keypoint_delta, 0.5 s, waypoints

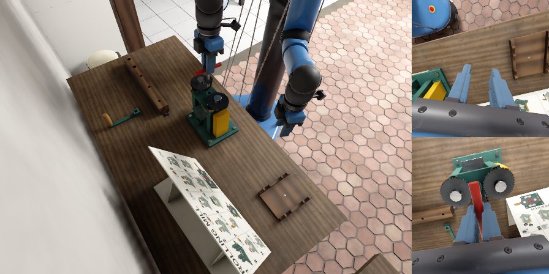R 0 580 632, -2 99 -10, 54 -7 -84, 13. L 247 689 463, 0 100 0, 15 0 -99, 33. Base. Camera 880, -1 85 53, 100 1 0

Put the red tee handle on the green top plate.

R501528487512498514498503535 L499500500500500504502500495 B500500500
